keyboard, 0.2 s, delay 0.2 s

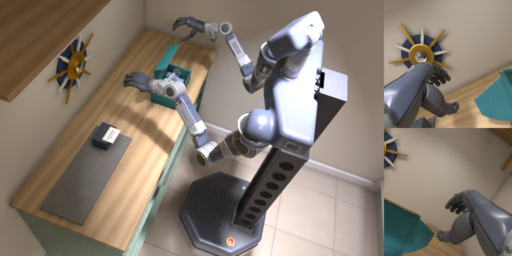R 80 994 1369, -66 75 5, -72 -65 24, 54, tips 15 12 125, 21 81 126, 4 81 126, -12 82 122, -28 84 109. L -102 1052 1036, -40 84 36, 82 50 -28, 54, tips 15 -13 124, 21 -81 125, 4 -82 125, -12 -82 122, -27 -84 109. Base. Camera 1234, 11 78 61, 99 -14 0

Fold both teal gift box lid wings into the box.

R> a19 f24 w15 k2 l3 x1 L> x1
